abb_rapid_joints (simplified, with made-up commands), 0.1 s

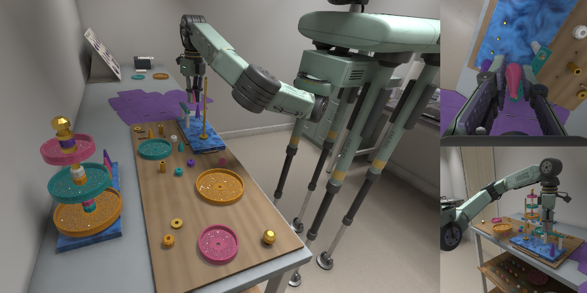R joints -28 107 69 106 67 105 -22, 605 -212 142, 0 0 -100, 89 46 0, 19. Torso joints 597. Base. Camera 836 596 450, -35 -77 -53, -93 37 7
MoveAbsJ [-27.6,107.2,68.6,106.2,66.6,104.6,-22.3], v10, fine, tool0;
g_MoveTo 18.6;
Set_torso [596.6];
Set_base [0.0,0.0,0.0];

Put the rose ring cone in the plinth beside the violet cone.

MoveAbsJ [-27.2,108.2,69.5,108.7,65.5,102.4,-15.0], v100, fine, tool0;
g_MoveTo 8.8;
Set_torso [595.4];
Set_base [-0.1,0.1,0.0];
